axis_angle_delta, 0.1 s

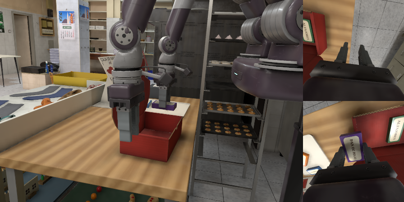R 389 -75 120, 0 -2 -100, 6 100 -2, 54. L 403 306 136, -6 1 -100, 6 100 0, 34. Base. Camera 237 790 347, 22 -94 -25, -97 -24 4

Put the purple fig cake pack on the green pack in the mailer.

right position: 0.3 5.4 0.0; rotation: 1.00 0.08 0.00 0.6; gripper: 4.3
left position: 0.0 0.0 0.0
base: 0.0 0.0 0.0
